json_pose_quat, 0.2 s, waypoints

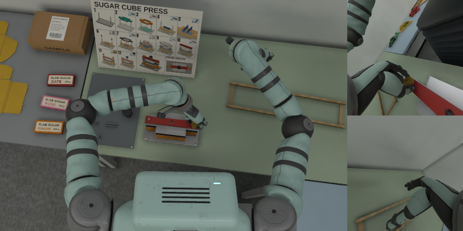R 617 -256 198, 0 0 -100, 44 -90 0, 81, tips 12 -11 103, 20 89 104, 6 90 105. L 396 -39 136, 1 0 -100, 43 90 0, 17, tips 17 -29 104, 21 -60 105, 3 -56 104. Base. Camera 82 21 1234, 29 1 -96, 4 -100 0
{"right": {"position": [0.617, -0.256, 0.198], "rotation": [0.001, 0.974, 0.226, 0.000], "gripper": 0.081, "thumb": [0.012, -0.011, 0.103], "index": [0.020, 0.089, 0.104], "middle": [0.006, 0.090, 0.105]}, "left": {"position": [0.396, -0.039, 0.136], "rotation": [0.003, 0.223, 0.975, -0.001], "gripper": 0.017, "thumb": [0.017, -0.029, 0.104], "index": [0.021, -0.060, 0.105], "middle": [0.003, -0.056, 0.104]}, "base": [0.000, 0.000, 0.000]}

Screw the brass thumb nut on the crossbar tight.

{"right": {"position": [0.616, -0.256, 0.198], "rotation": [0.000, 0.974, 0.226, 0.000], "thumb": [0.013, -0.010, 0.104], "middle": [0.005, 0.089, 0.105]}, "left": {"position": [0.392, -0.040, 0.137], "rotation": [0.002, 0.311, 0.950, -0.001], "gripper": 0.002, "thumb": [0.010, -0.055, 0.090], "index": [0.018, -0.043, 0.100], "middle": [0.005, -0.048, 0.100]}}
